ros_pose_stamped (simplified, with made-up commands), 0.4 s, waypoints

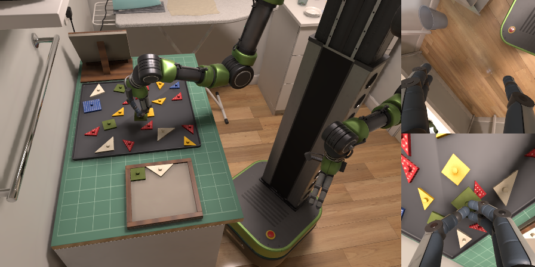R 504 -404 83, 0 0 -100, -32 95 0, 0, tips 0 -6 144, 12 8 147, -12 6 145. L 212 240 21, 36 24 -90, -89 -20 -41, 126, tips 0 75 145, 12 -74 147, -12 -74 147. Base. Camera 895 369 870, -47 -50 -73, -76 64 5
right_pose: {position: {x: 0.5037, y: -0.4038, z: 0.0826}, orientation: {x: -0.164, y: 0.987, z: -0.001, w: 0.000}}
right_gripper: {position: 0.0000}
right_thumb: {thumb_x: 0.0000, thumb_y: -0.0058, thumb_z: 0.1445}
right_index: {index_x: 0.0115, index_y: 0.0082, index_z: 0.1467}
right_middle: {middle_x: -0.0115, middle_y: 0.0056, middle_z: 0.1453}
left_pose: {position: {x: 0.2125, y: 0.2396, z: 0.0209}, orientation: {x: -0.772, y: 0.595, z: -0.073, w: 0.212}}
left_gripper: {position: 0.1261}
left_thumb: {thumb_x: 0.0000, thumb_y: 0.0752, thumb_z: 0.1454}
left_index: {index_x: 0.0115, index_y: -0.0741, index_z: 0.1465}
left_middle: {middle_x: -0.0115, middle_y: -0.0741, middle_z: 0.1465}
base: {forward: 0.0000, left: 0.0000, turn_left: 0.000}

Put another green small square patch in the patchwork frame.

right_pose: {position: {x: 0.5158, y: -0.2167, z: 0.0824}, orientation: {x: -0.188, y: 0.982, z: 0.001, w: -0.001}}
right_gripper: {position: 0.0003}
right_thumb: {thumb_x: 0.0000, thumb_y: -0.0034, thumb_z: 0.1434}
right_index: {index_x: 0.0115, index_y: 0.0046, index_z: 0.1454}
right_middle: {middle_x: -0.0115, middle_y: 0.0047, middle_z: 0.1450}
left_pose: {position: {x: 0.2124, y: 0.2399, z: 0.0208}, orientation: {x: -0.772, y: 0.595, z: -0.072, w: 0.212}}
base: {forward: 0.0002, left: 0.0000, turn_left: 0.000}
